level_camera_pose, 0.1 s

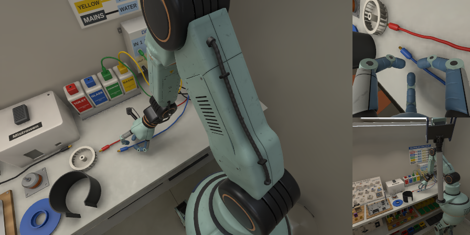R -187 661 285, -57 79 -22, 74 61 28, 26, tips 0 -21 133, 19 10 133, -18 10 133. Base. Head -32 58. Camera 695, 0 85 53, 100 0 0
R453665321443579478574561528026t500500500i500500500m500500500 B500500500 E500500

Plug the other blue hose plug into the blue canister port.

R451666321443579478574561528026t500499499
